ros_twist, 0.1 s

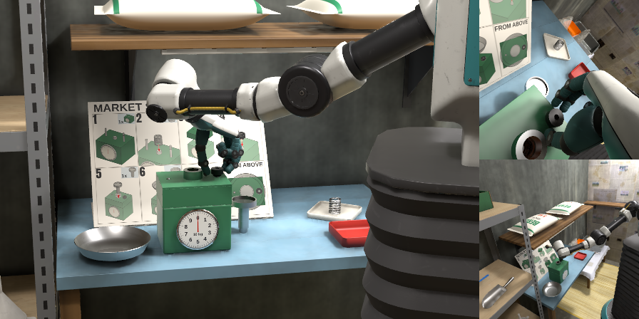R 520 -423 169, 0 0 -100, -70 -72 0, 32, tips 15 23 124, 24 70 125, 6 71 125, -10 40 66, -21 39 60. Base. Camera 62 1148 620, 24 -94 -26, -97 -25 1

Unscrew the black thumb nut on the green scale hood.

twist: {linear: {x: -0.004, y: -0.002, z: 0.000}, angular: {x: -0.01, y: 0.00, z: 0.03}}
gripper: {position: 0.028}
thumb: {thumb_x: 0.000, thumb_y: 0.052, thumb_z: 0.000}
index: {index_x: 0.000, index_y: -0.054, index_z: 0.000}
middle: {middle_x: -0.003, middle_y: -0.047, middle_z: 0.000}
ring: {ring_x: 0.000, ring_y: 0.000, ring_z: 0.000}
little: {little_x: 0.000, little_y: 0.000, little_z: 0.000}
cmd_vel: {linear: {x: 0.000, y: 0.000}, angular: {z: 0.00}}
